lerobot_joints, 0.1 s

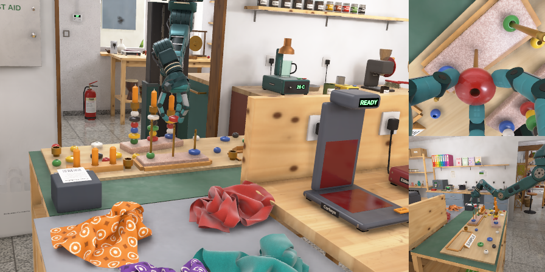R joints 25 52 65 29 -88 137, 634 -203 183, 0 0 -100, -92 -40 0, 38, tips 0 -30 152, 23 13 152, -21 12 152. Torso joints 735. Base. Camera 2080 -699 525, -89 38 -26, 37 92 6
{"j1.pos": 25.5, "j2.pos": 52.2, "j3.pos": 64.5, "j4.pos": 29.4, "j5.pos": -88.1, "j6.pos": 137.4, "grip.pos": 25, "thumb_x.pos": 0.0, "thumb_y.pos": -29.8, "thumb_z.pos": 152.4, "index_x.pos": 23.3, "index_y.pos": 13.5, "index_z.pos": 152.3, "middle_x.pos": -21.4, "middle_y.pos": 12.3, "middle_z.pos": 152.0, "t1.pos": 735.1, "forward.pos": 0.0, "left.pos": 0.0, "turn_left.pos": 0.0}

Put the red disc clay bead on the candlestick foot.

{"j1.pos": 25.3, "j2.pos": 51.6, "j3.pos": 64.3, "j4.pos": 29.3, "j5.pos": -87.3, "j6.pos": 137.1, "grip.pos": 15, "thumb_x.pos": 0.0, "thumb_y.pos": -16.5, "thumb_z.pos": 147.4, "index_x.pos": 7.2, "index_y.pos": 4.4, "index_z.pos": 145.2, "middle_x.pos": -9.4, "middle_y.pos": 3.3, "middle_z.pos": 146.0, "t1.pos": 735.1, "forward.pos": -0.2, "left.pos": 0.0, "turn_left.pos": 0.0}
